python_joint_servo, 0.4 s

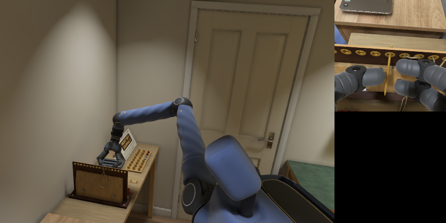R joints 25 114 -56 82 -52 68 106, 414 -873 210, 29 63 -72, 91 -42 0, 13, tips 0 -18 159, 15 17 160, -15 17 160. Torso joints 645. Base. Camera 442 475 1073, -26 -91 -33, -97 25 7
arm.servo_j([0.440, 1.995, -0.980, 1.437, -0.905, 1.189, 1.844])
arm.gripper.move(0.013)
arm.move_thumb(0.000, -0.018, 0.159)
arm.move_index(0.015, 0.017, 0.160)
arm.move_middle(-0.015, 0.017, 0.160)
torso.move(0.645)
base.move(0.000, 0.000, 0.000)

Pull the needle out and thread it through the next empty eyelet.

arm.servo_j([0.469, 1.993, -0.997, 1.457, -0.902, 1.169, 1.856])
arm.gripper.move(0.000)
arm.move_thumb(0.000, -0.010, 0.159)
arm.move_index(0.015, 0.007, 0.160)
arm.move_middle(-0.015, 0.008, 0.160)
